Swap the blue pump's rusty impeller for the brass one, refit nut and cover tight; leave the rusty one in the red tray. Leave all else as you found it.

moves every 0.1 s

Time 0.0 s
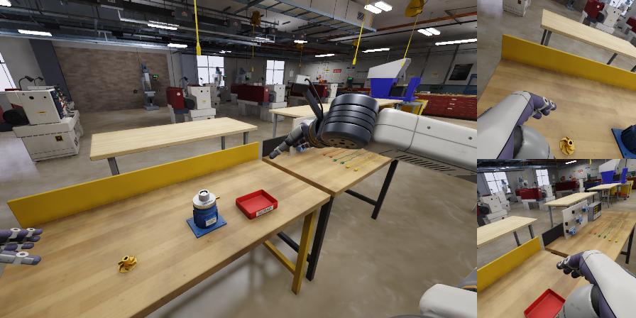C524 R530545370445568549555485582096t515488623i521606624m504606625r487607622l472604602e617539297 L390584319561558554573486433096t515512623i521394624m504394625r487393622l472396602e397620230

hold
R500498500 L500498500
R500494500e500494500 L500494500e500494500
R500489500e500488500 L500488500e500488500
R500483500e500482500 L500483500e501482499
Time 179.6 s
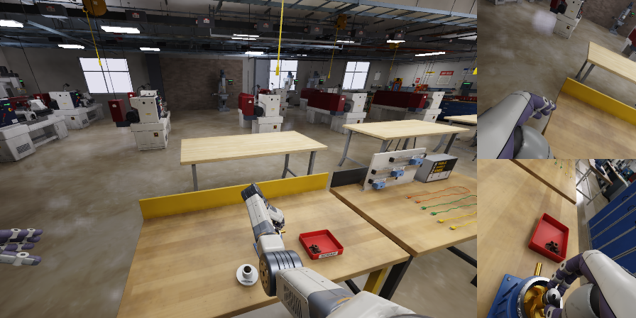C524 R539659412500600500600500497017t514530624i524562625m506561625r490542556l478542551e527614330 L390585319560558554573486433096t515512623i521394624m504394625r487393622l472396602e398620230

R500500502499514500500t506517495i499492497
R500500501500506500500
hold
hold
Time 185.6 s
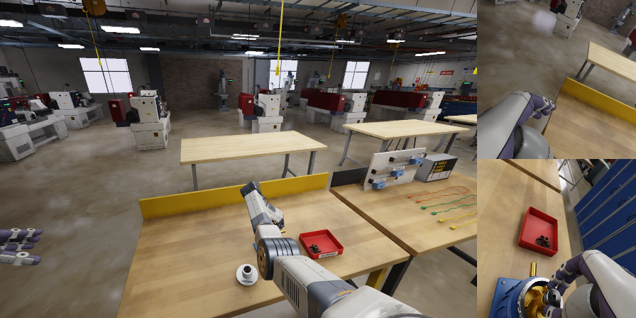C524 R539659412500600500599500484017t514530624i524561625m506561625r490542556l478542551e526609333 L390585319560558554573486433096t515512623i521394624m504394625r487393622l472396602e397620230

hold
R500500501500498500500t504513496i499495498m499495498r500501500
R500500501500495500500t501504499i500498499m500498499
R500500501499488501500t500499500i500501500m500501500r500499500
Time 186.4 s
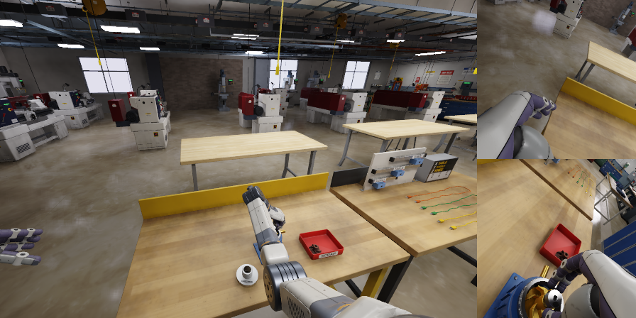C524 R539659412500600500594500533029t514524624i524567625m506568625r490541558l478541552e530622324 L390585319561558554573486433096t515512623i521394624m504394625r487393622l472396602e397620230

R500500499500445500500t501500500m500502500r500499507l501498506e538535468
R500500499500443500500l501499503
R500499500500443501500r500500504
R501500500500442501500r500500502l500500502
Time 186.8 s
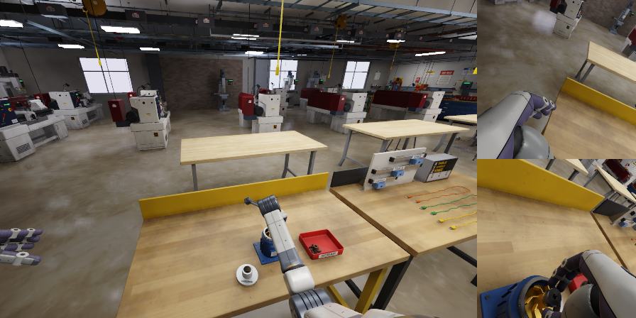C524 R538659411500600500544500590030t515524624i524569625m506569625r490540564l479540556e545633313 L390585319561558554573486433096t515512623i521394624m504394625r487393622l472396602e397620230

R501499501500442501500r500500502
R500500501500443501500r500500502
R500499501500443501500l500500502
R501500500500443501500
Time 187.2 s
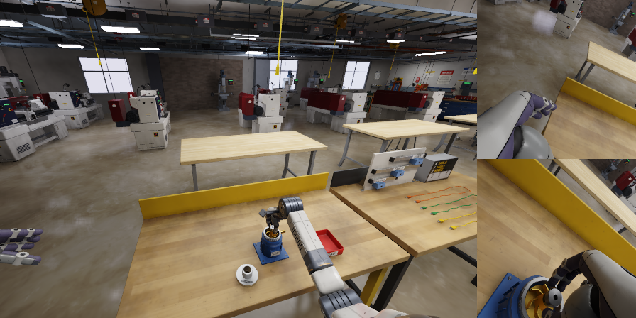C524 R538659411502600500466501594029t515524624i524569625m506569625r490540566l478539559e563631311 L390585319561558554573486433096t515512623i521394624m504394625r487393622l472396602e397620230

R501499501500443501500
R501499501499443502500
R501499501499445502500
R501499501500456502500
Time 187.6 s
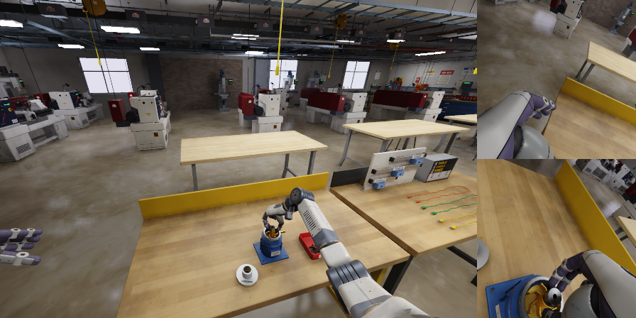C524 R538660411501600500411501545029t515524624i524569625m506569625r490540566l478539559e570619322 L390585319560558554573486433096t515512623i521394624m504394625r487393622l472396602e397620230

R500499501500471502500
R500498500500485501500
hold
hold
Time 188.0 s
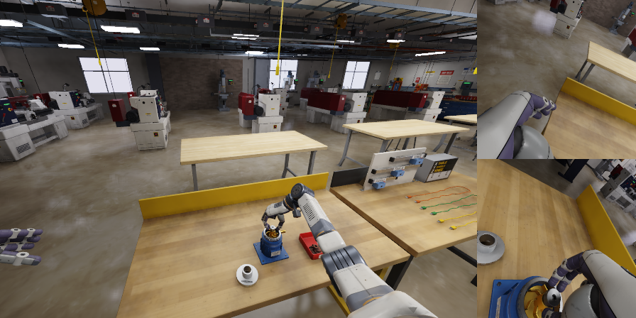C524 R539659411500600501404500527029t515524624i524569625m506569625r490540566l478539559e568613328 L390585319561558554573486433096t515512623i521394624m504394625r487393622l472396602e398620230

hold
hold
Rt500505500i500496500m500495500
R500501500
R500501500500501500500i500496500m500495500
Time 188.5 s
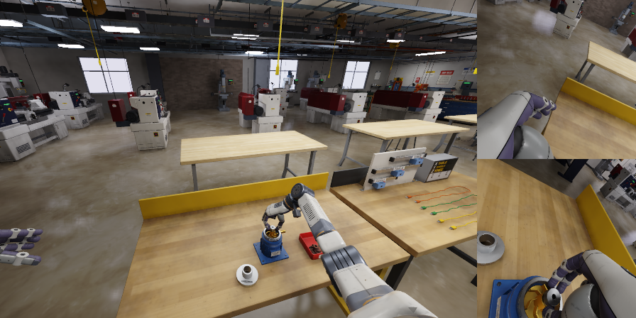C524 R539659412500600500404500528023t515528624i524566625m506565625r490540566l478539559e568613328 L390585319561558554573486433096t515512623i521394624m504394625r487393622l472396602e397620230

R500500500500502500500t500504500i500495500m500495500
R500500500500504500500t500499500m500495500
R500500500500507500500t501500500i499500500m500499500
R500500500500513500500t501507498i499498499m500497498r500500499
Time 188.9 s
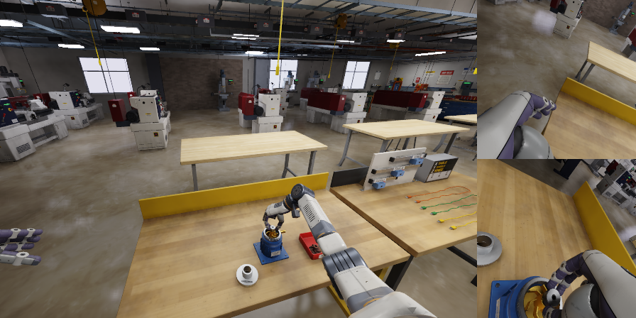C524 R539659412500600500406499533021t514527625i524563626m506562626r490540566l478539559e569615326 L390585319561558554573486433096t515512623i521394624m504394625r487393622l472396602e397620230

R501501500500521500500t502515496i499495498m500495497r500500497l501500498
R500501499500532500500t502518495i499492498m500493497e505523477
R500500499500542500500r500500497l501501497
R499500499500550500500i499492497m499493497r500500497
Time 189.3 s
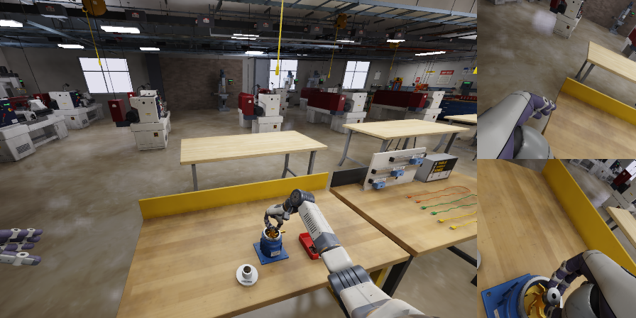C524 R539659412500600500426500568017t514531624i524563625m507562625r490540563l479540557e571623318 L390585319561558554573486433096t515512623i521394624m504394625r487393622l472396602e397620230

R499500500500554500500i499491497r500500497l500500498e486526477
R499500500500556500500t504515495r500500497l500500498
R499500500500557500500r500500497l500500498
R499500501500557499500
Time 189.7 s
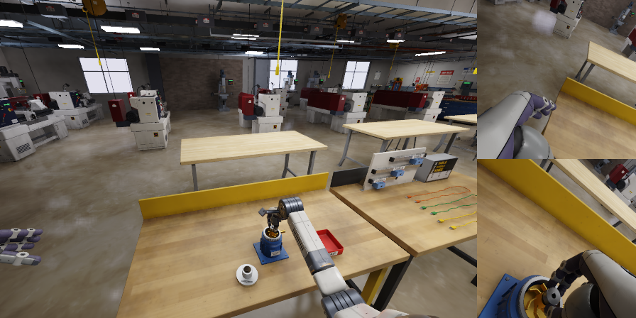C524 R539659411499600500492500600016t514531624i524563625m506561624r490540560l479540554e563632311 L390585319560558554573486433096t515512623i521394624m504394625r487393622l472396602e397620230

R498500501500557499500t504516495m500494498r500501497l500501498
R498500501500556499500
R498500501500556499500
R499500502499556499500m500495498r499501499l500501498
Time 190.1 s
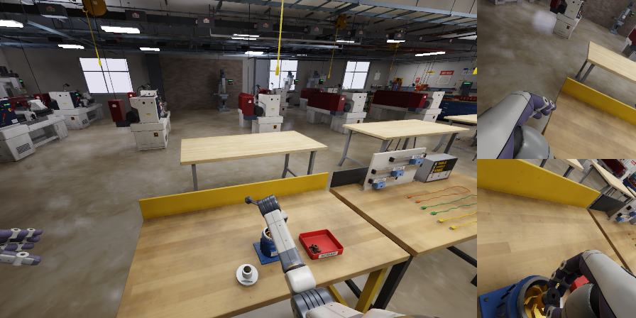C524 R539660411499600500564500577016t514530624i524563625m506560624r490541557l478541552e544632314 L390585319560558554573486433096t515512623i521394624m504394625r487393622l472396602e397620230

R499500502499557499500
R499500502499557499500
R500500502499554499500r500502499
R500500502499543499500
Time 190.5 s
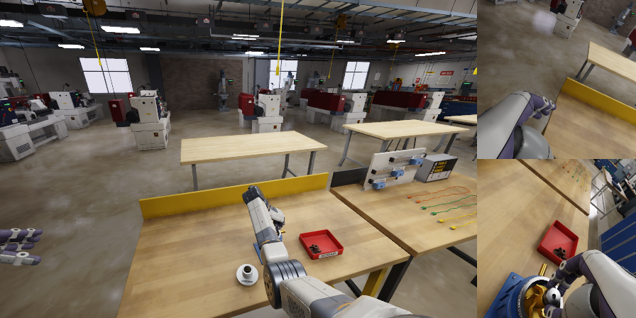C524 R539660412499600500599501511016t513530624i524562625m506561624r490542556l478542551e529618327 L390585319560558554573486433096t515512623i521394624m504394625r487393622l472396602e398620231

R500500502500529499500
R501500501500514500500
R501500501
R501500501499501500500
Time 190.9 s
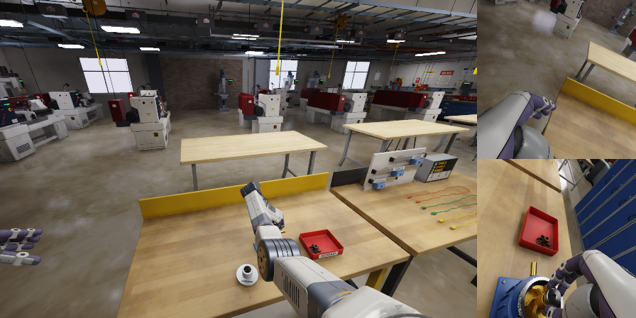C524 R539660411500600501599500484017t513530624i524562625m506561625r490543556l478542551e526609333 L390585319561558554573486433096t515512623i521394624m504394625r487393622l472396602e398620230

hold
Rt506517495i498493498
hold
R501500501500499500500t503509498i499496499m500497499
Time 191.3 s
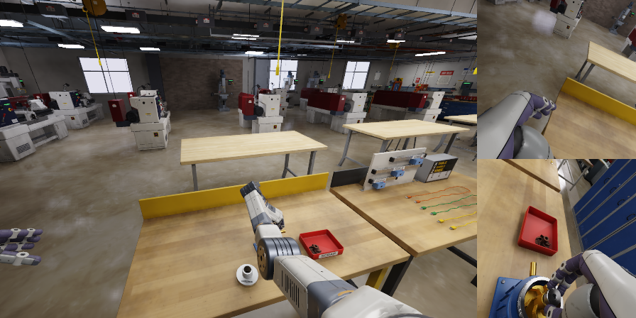C524 R539660411500600500599500484017t513530624i524562625m506561625r490543556l478542551e526609333 L390585319561558554573486433096t515512623i521394624m504394625r487393622l472396602e398620230

R501500501500497500500t499500500i501500500m500499500
R501500501499491500500t499498500i501502500m500502500
R501500501499484500500t500496500i500504500m500505500
R500500501499474501500i500504500
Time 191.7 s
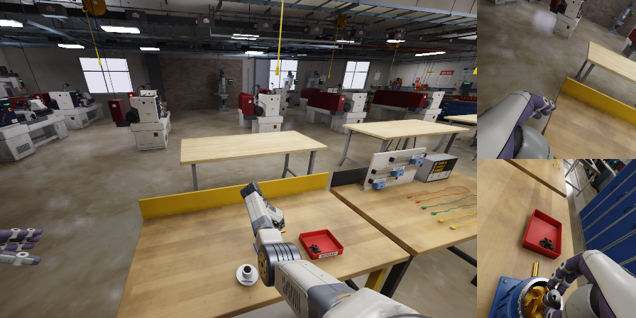C524 R539659412500600500600500495022t512527624i525564625m506563625r490543556l478542551e527613330 L390585319561558554573486433096t515512623i521394624m504394625r487393622l472396602e397620230

R500501500500464501500
R500500500500455500500t501500500m500502500r500499502l500499501e526539469
R500500499500448500500t501500500i500501500m500502500r500498504l500498504
R500499500500445500500t502500500i499502500r500496505l501497504
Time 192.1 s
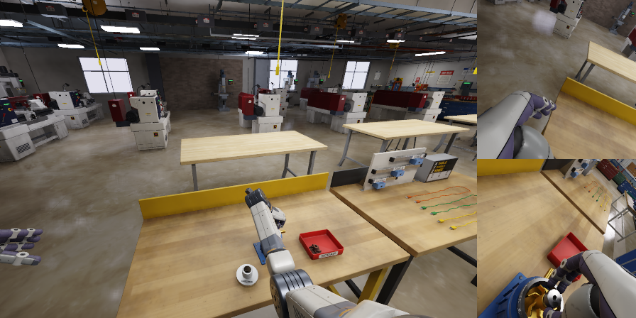C524 R539659412500600500591500542026t513525624i525567625m506567625r490543557l478541551e536627319 L390585319561558554573486433096t515512623i521394624m504394625r487393622l472396602e398620230

R500500500500443500500m500502500r500498506l501499505
R501500500500442500500r500500504
R501500500500442501500r500501503l500500503e551504487
R501499501500443501500t500499500r500500502
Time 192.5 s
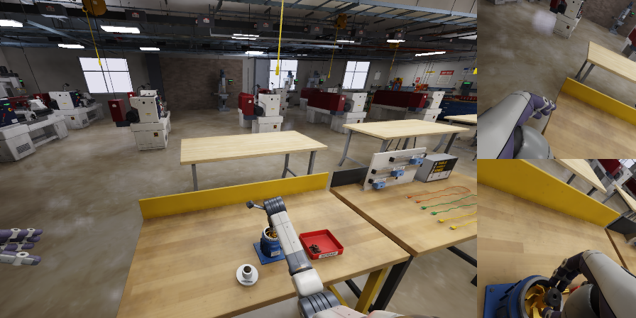C524 R538660411501600499525501597028t515525624i524569625m506569625r490541563l479540557e553634311 L390585319561558554573486433096t515512623i521394624m504394625r487393622l472396602e397620230

R501499501500443501500r500500502l500500502
R501500501500442501500r500500502
R500500501500443502500
R501500501500443502500l501500501
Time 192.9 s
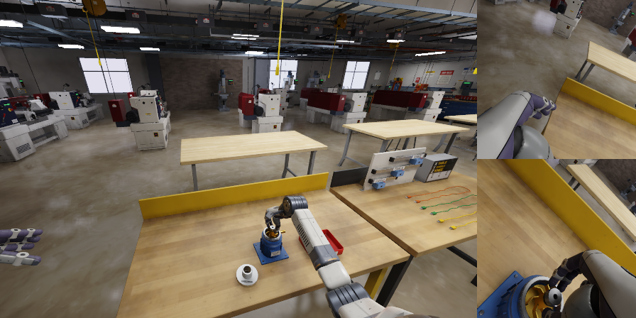C524 R538660411501600500449501586029t515525624i524569625m506569625r490541566l478540559e569627314 L390585319561558554573486433096t515512623i521394624m504394625r487393622l472396602e397620230

R501499501500443502500e503468533
R501498501500450501500
R500498501500463501500
R501499500500479501500
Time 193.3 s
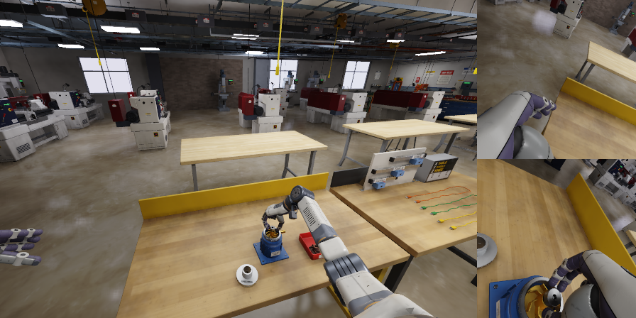C524 R538660411501600500408500540029t515525624i524569625m506569625r490541566l479540560e569615326 L390585319560559554573486433096t515512623i521394624m504394625r487393622l472396602e397620230

R501499500500491501500
hold
hold
R500500500
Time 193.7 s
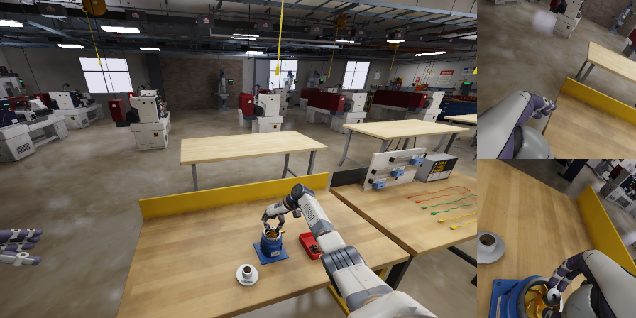C524 R539659412500600500404499528029t515525624i524569625m506569625r490541566l479540560e568613328 L390585319561558554573486433096t515512623i521394624m504394625r487393622l472396602e397620230

Rt500504500i500496500m501496500
hold
Ri500496500m500496500
R500501500500501500500t500503500i500496500m500496500
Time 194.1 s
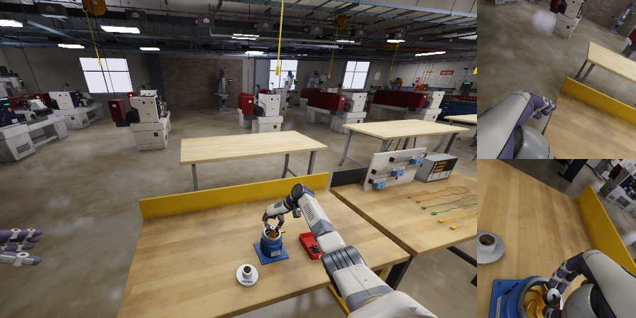C524 R539659412500600500404499528022t515528624i524565625m506565625r490541566l479540560e568613328 L390585319561558554573486433096t515512623i521394624m504394625r487393622l472396602e397620230

R500501500500502500500t500503500i500496500m500496500
R500500500500504500500t500499500i500501500m500496500
R500500500500506500500t501502500i500499500m500499500
R500500500500513500500t501509498i499496499m500497499r500500498l500500499
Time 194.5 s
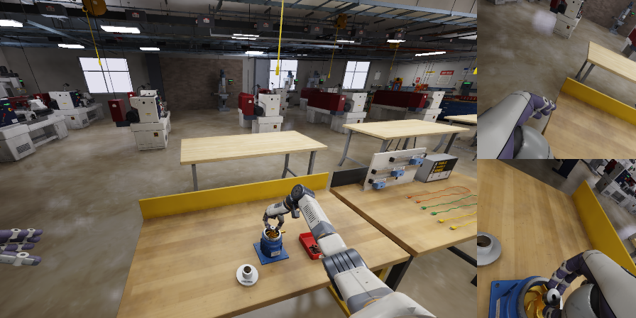C524 R539659412500600500406500534020t515528624i524564625m507563625r490541566l479540560e569615326 L390585319561558554573486433096t515512623i521394624m504394625r487393622l472396602e398620230

R500501500499521500500t502513497i499494499m499496498r500500497l500500497
R500501499500532500500t501510497
R500500500500542499500t502511497i499494498m500495498r500500497l501500497
R500500500500550499500t502511497r500500497
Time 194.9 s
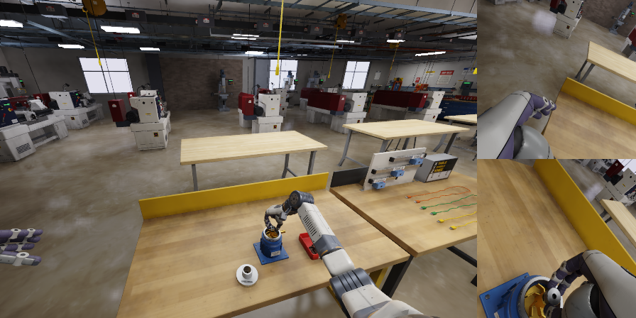C524 R539660412501600500432501573018t514530624i524563625m506562625r490541562l479540556e571622318 L390585319561558554573486433096t515512623i521394624m504394625r487393622l472396602e397620230

R499500500500554500500t502512497i499493498m500494498l501501498e487526476
R499500500500557501500t502514496i499492498m499494497r500500497l500500498
R499500500500557500500t502515495m499493497l500500498
R500500501500557500500t503517495i499491497m500492497r500501497l500500498
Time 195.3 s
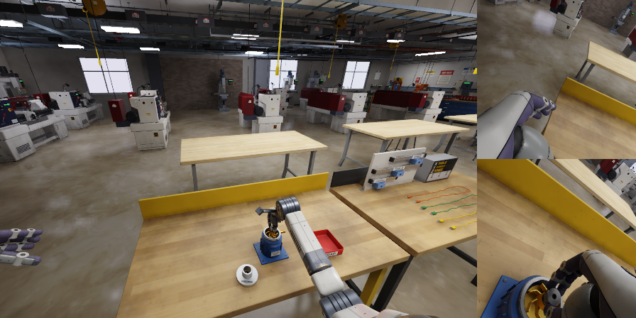C524 R539660411500600500502500600017t514530624i524563625m506562625r490540559l479540554e564631311 L390585319560558554573486433096t515512623i521394624m504394625r487393622l472396602e397620230

R500500501500557499500l500501498
R499500501500557499500
R499500501500556499500r499501498l500501499
R499500501499556499500
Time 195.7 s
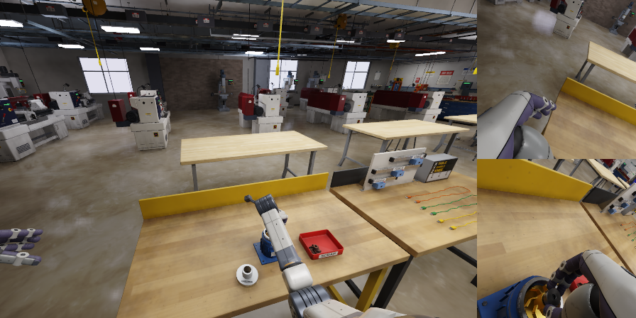C524 R539660411499600501571500570017t514530624i524562625m506561625r490542557l479541552e545632314 L390585319560558554573486433096t515512623i521394624m504394625r487393622l472396602e398620230

R500500501499557500500
R500500501499557500500
R500500501499555499500
R500500501499543499500
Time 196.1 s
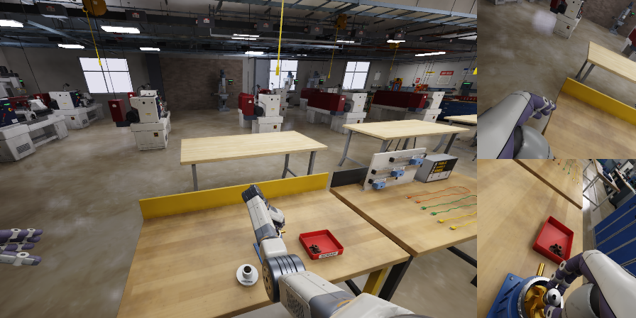C524 R539660412500600501600500503017t513530624i524562625m506562625r490542556l478541552e529618327 L390585319560558554573486433096t515512623i521394624m504394625r487393622l472396602e398620230

R500500501499528499500
R500500501499514500500
hold
hold
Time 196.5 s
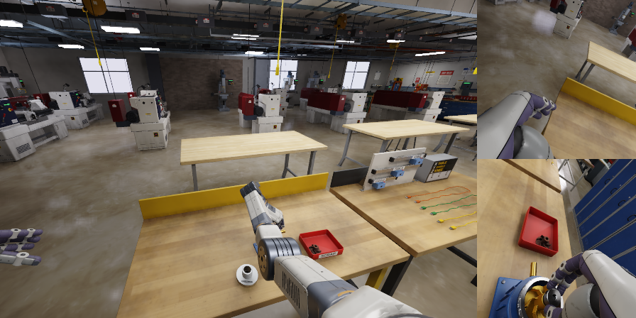C524 R539660412500600500599500485017t513530624i524562625m506562625r490542556l478541552e526609333 L390585319561558554573486433096t515512623i521394624m504394625r487393622l472396602e397620230

hold
R500500501499499500500t503509498i499496499m500496499
R500500501500495500500t500499500i500499500m500499500
R500500501500488501500t500498500i500502500m500502500
R500501501499480501500t500496500i500504500m500504500
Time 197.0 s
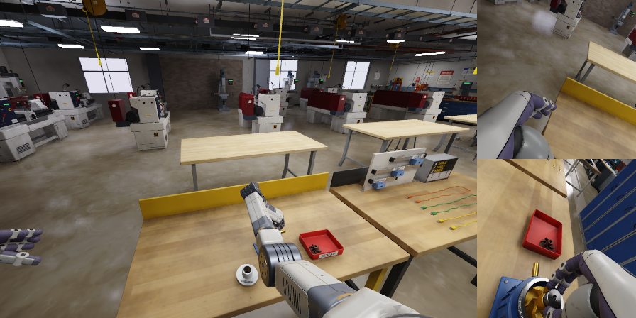C524 R539660412500600501600500495021t513527624i524563625m506563625r490542556l478541552e527612331 L390585319561558554573486433096t515512623i521394624m504394625r487393622l472396602e397620230

R500501500499469500500t500496500i500505500m500504500
R500501500499459500500m500503500
R500500499500451500500t501499500i500502500m500503500r500499502l500499502e531539467
R500499499500446500500i500502500r500499506l500499504
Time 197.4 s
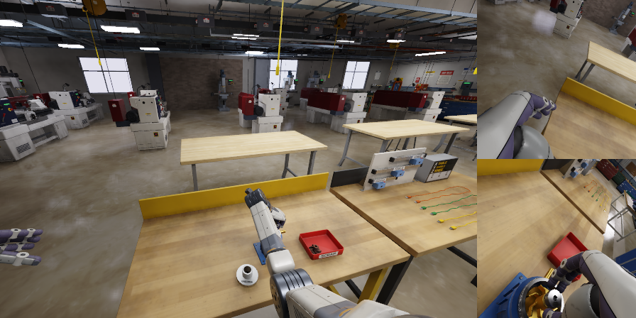C524 R539660412500600500587500550028t513524624i524567625m506568625r490541557l478541553e534626321 L390585319561558554573486433096t515512623i521394624m504394625r487393622l472396602e398620230

R500500499500443500500t502500500i499501500r500499506l500499503
R501500500500442501500i499501500r500500503l501498503
R501500501500442501500r500500502l501498503
R501500501500442501500r500500502e552500491
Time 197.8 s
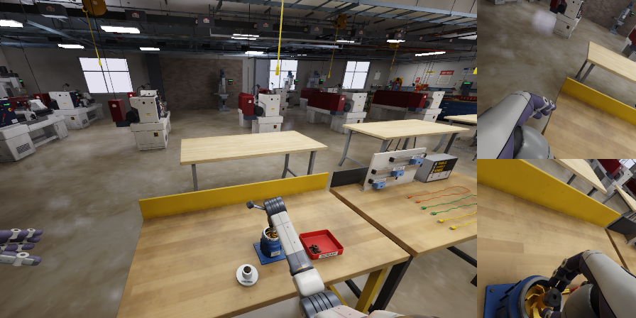C524 R538660411501600499534500594029t515524624i524568625m506568625r490541562l479539556e551634311 L390585319561558554573486433096t515512623i521394624m504394625r487393622l472396602e397620230

R500500501500443501500
R501499500500443501500r500500502l500500501
R501499500500443501500r500500502l500500501
R501500501500442501500
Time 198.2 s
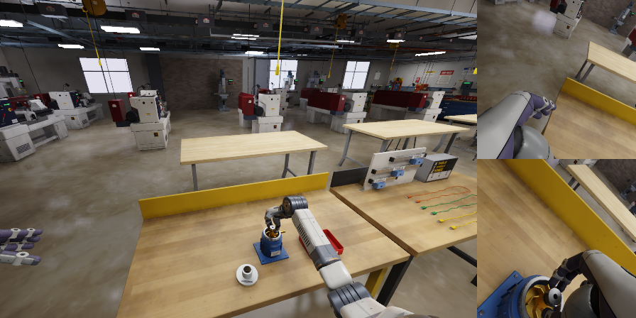C524 R538660411502600500457501590029t515524624i523568625m506568625r490540565l478538558e569628313 L390585319561558554573486433096t515512623i521394624m504394625r487393622l472396602e397620230

R501500501499443502500l501501501e509469529
R501499501499446502500r500500501
R500498501500457502500
R501498501500471501500
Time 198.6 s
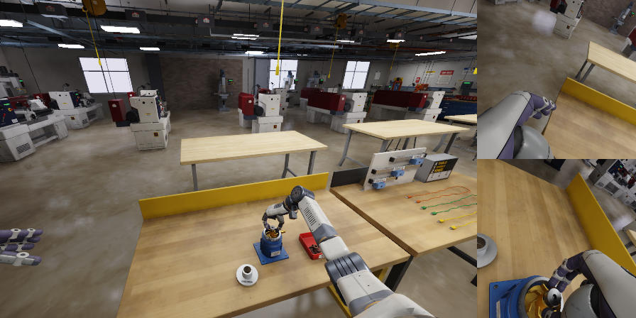C525 R538660411500600500407500536029t515524624i523568625m506568625r490540566l479539559e570616324 L390585319560559554573486433096t515512623i521394624m504394625r487393622l472396602e398620230

R501499500500485500500
hold
hold
hold
hold
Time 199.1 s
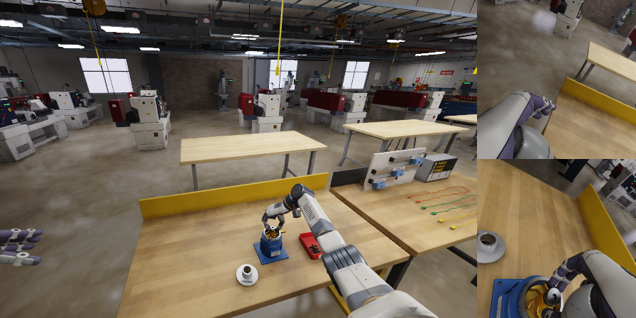C524 R539660412500600500404500528029t515524624i523568625m506568625r490540566l479539559e568613328 L390585319561558554573486433096t515512623i521394624m504394625r487393622l472396602e397620230

Rt500505500i500496500m500495500
R499500500500501500500
Ri500496500m500495500
R500500500500502500500t500504500i500496500m500495500
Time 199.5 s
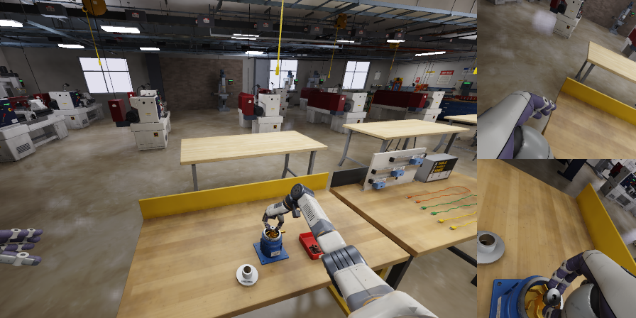C524 R539660412500600500404500529021t515528624i524564625m506564626r490540566l479539559e568613328 L390585319561558554573486433096t515512623i521394624m504394625r487393622l472396602e397620230

R500500500500504500500t500499500i500496500m500499500
R500500500500506500500t500501500i500501500m500499499
R500501500500513500500t501507498i500498499m500496498r500500499
R501501500500521500500t501515496i499496498m500494497r500500497l500500497
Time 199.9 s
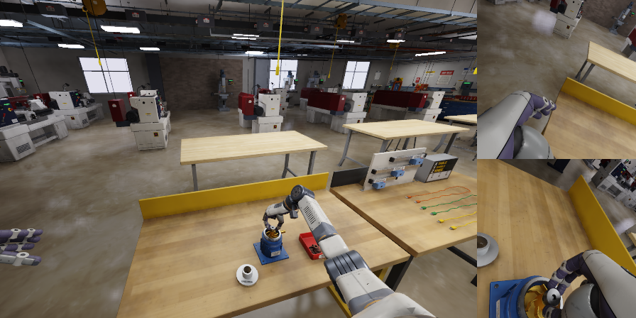C524 R539660412500600500409500541019t515529624i524563625m506562625r490541566l479539559e570615325 L390585319561558554573486433096t515512623i521394624m504394625r487393622l472396602e398620230

R500500500500532500500t502516495i499494498m499493497
R500500499500542500500t502511497i499495499m499495498r500500497
R499500500500550500500r500500497l501501498e498528472
R499500500500554500500t502511497m500494498l501501498
